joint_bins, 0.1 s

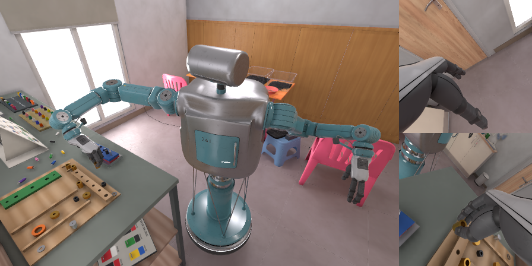R joints 67 96 -60 92 132 -82 -89, 374 -479 97, 1 2 -100, 15 99 2, 12, tips 16 33 124, 24 59 125, 6 60 125. L joints -42 18 88 124 90 -87 -37, 145 540 50, 0 0 -100, -100 0 0, 96, tips 15 12 123, 21 -106 124, 4 -106 125. Torso joints 218. Base. Camera 832 165 676, -78 -28 -56, -33 94 -1

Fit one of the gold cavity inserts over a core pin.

130 132 123 123 129 115 110 0 128 128 128 128 128 128 128 128 128 128 128 128 128 128 128 128 255 128 128 128 128 128 128 128 128 128 128 128 128 128
